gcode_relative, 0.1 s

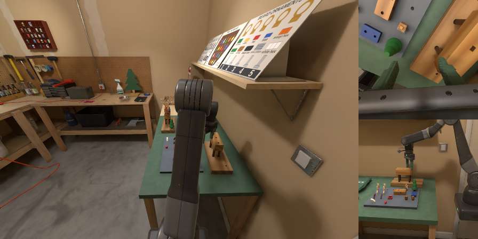R 556 -198 207, 1 0 -100, 57 -82 1, 72. Base. Camera -77 -2 693, 88 -2 -47, -2 -100 0

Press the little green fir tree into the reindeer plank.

G91 G1 X-11.2 Y14.9 Z-10.6 A0.0 B0.0 C6.1 S59.8
